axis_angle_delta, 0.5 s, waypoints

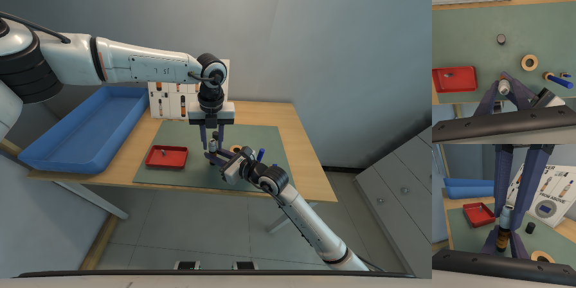R 496 20 830, 65 67 -37, 72 -70 0, 29. L 489 13 882, 0 0 -100, 1 -100 0, 41. Base. Head 0 49. Camera 148 0 1278, 66 0 -75, 0 -100 0

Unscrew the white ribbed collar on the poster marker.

right position: 0.0 0.0 -0.4; rotation: -0.74 0.67 0.03 0.3; gripper: 0.0
left position: 0.0 0.0 0.0; rotation: 0.00 0.00 -1.00 62.1
base: 0.0 0.0 0.0
